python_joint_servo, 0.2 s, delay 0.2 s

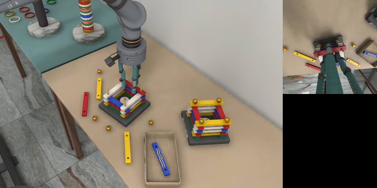R joints 0 8 69 73 -11 44 -60, 667 -62 96, 1 0 -100, 66 -75 0, 43. Torso joints 863. Camera 256 -592 760, 45 51 -73, 78 -63 4
arm.servo_j([0.005, 0.132, 1.197, 1.276, -0.199, 0.770, -1.053])
arm.gripper.move(0.043)
torso.move(0.863)

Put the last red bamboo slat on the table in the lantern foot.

arm.servo_j([0.003, 0.133, 1.124, 1.319, -0.209, 0.805, -1.054])
